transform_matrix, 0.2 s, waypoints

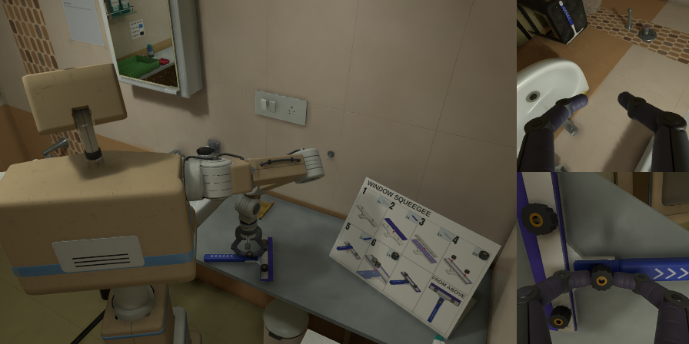R 188 -369 20, 0 0 -100, 17 99 0, 20, tips 0 -20 130, 0 17 130. L 452 286 271, 86 9 -51, 42 46 78, 35, tips 0 26 146, 0 -25 146. Base. Camera -799 -300 1076, 82 -9 -57, -11 -99 -1
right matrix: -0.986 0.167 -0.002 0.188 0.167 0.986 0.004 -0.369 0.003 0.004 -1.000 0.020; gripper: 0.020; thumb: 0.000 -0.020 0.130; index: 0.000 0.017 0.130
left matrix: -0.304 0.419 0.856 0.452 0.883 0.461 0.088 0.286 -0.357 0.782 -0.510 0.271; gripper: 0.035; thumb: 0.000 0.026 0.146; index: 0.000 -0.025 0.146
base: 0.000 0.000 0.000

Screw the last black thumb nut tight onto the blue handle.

right matrix: -0.987 0.158 0.005 0.205 0.158 0.987 0.004 -0.347 -0.004 0.005 -1.000 0.021; gripper: 0.005; thumb: 0.000 -0.011 0.126; index: 0.000 0.002 0.123
left matrix: -0.304 0.420 0.855 0.452 0.883 0.461 0.087 0.287 -0.358 0.782 -0.511 0.271; index: 0.000 -0.026 0.146
